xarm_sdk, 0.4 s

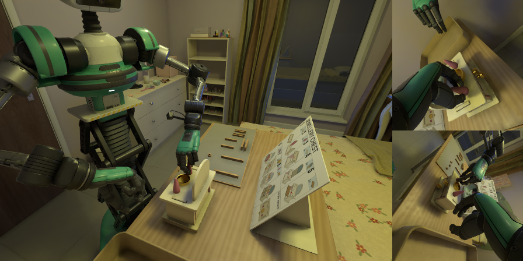R 489 -239 182, 39 12 -91, -11 99 9, 24, tips 15 27 125, 23 66 125, 6 66 125, -10 41 66, -21 39 59. L 474 3 138, 16 3 -99, -27 96 -1, 18, tips 15 -27 125, 24 -59 126, 6 -61 125, -10 -43 56, -22 -42 51. Base. Camera 840 -406 575, -55 69 -46, 78 62 -1
right.set_servo_cartesian([489.0, -238.9, 182.3, 174.6, 23.5, -176.1])
right.set_gripper_position(214)
right.move_thumb(15.1, 26.8, 124.5)
right.move_index(23.3, 65.9, 125.1)
right.move_middle(6.2, 66.1, 125.2)
right.move_ring(-9.6, 40.5, 65.8)
right.move_little(-21.1, 38.6, 59.2)
left.set_servo_cartesian([474.0, 3.4, 138.1, -179.4, 9.4, -164.0])
left.set_gripper_position(157)
left.move_thumb(14.6, -27.0, 124.9)
left.move_index(23.9, -58.9, 125.8)
left.move_middle(6.5, -60.7, 124.9)
left.move_ring(-9.7, -43.1, 55.8)
left.move_little(-21.9, -42.1, 51.0)
base.move(0.0, 0.0, 0.0)

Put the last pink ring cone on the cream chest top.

right.set_servo_cartesian([489.0, -239.2, 182.2, 174.6, 23.5, -176.1])
right.set_gripper_position(218)
right.move_thumb(14.8, 26.8, 124.4)
right.move_middle(6.2, 66.2, 125.2)
right.move_ring(-9.7, 40.5, 66.0)
right.move_little(-20.8, 39.0, 59.0)
left.set_servo_cartesian([474.1, 3.2, 150.8, -179.4, 9.4, -164.0])
left.set_gripper_position(308)
left.move_thumb(14.6, -21.4, 124.8)
left.move_index(23.9, -70.9, 124.8)
left.move_middle(6.5, -70.7, 124.9)
left.move_ring(-9.6, -40.4, 63.6)
left.move_little(-21.7, -39.5, 57.5)
base.move(-0.1, 0.0, 0.0)
